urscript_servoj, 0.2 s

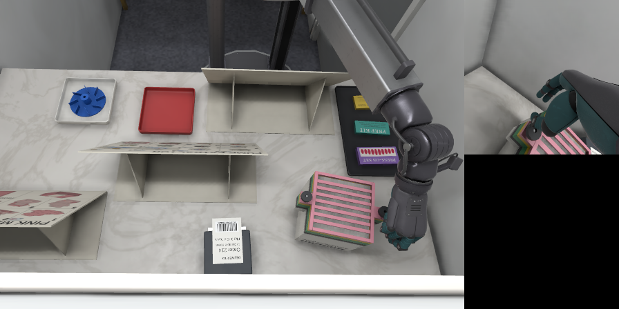R joints -16 92 298 -14 -54 22, 918 225 192, 4 0 -100, 100 -3 4, 32, tips 16 28 120, 24 75 123, 6 75 123, -9 32 78, -18 32 70. Torso joints 704. Base. Camera 1035 -166 902, -40 4 -92, 3 100 3
servoj([-0.2775, 1.6014, 0.298, -0.2395, -0.9504, 0.3817])
rq_move(167)
set_thumb([0.016, 0.028, 0.120])
set_index([0.024, 0.075, 0.123])
set_middle([0.006, 0.075, 0.123])
set_ring([-0.009, 0.032, 0.078])
set_little([-0.018, 0.032, 0.070])
set_torso([0.704])
set_base([0.000, 0.000, 0.0000])

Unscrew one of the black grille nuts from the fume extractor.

servoj([-0.2846, 1.6013, 0.286, -0.2459, -0.9521, 0.3915])
rq_move(144)
set_thumb([0.018, 0.019, 0.122])
set_index([0.024, 0.074, 0.123])
set_little([-0.018, 0.033, 0.071])
set_base([0.000, 0.000, -0.0003])
